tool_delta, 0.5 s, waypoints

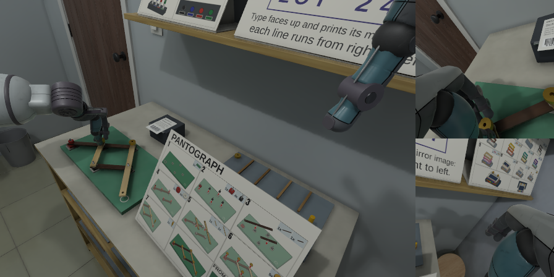R 192 87 173, 0 100 -1, 100 0 7, 119, tips 21 -14 152, 30 130 154, 6 130 155. L -394 539 730, -2 100 0, 9 0 -100, 17, tips 22 -37 153, 33 -74 155, 9 -75 154. Base. Camera 609, 3 58 81, 100 -6 0

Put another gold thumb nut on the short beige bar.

R501500500500500500500t500500500 L499500501501502591485t499492498i499503499m500504498 B500500500
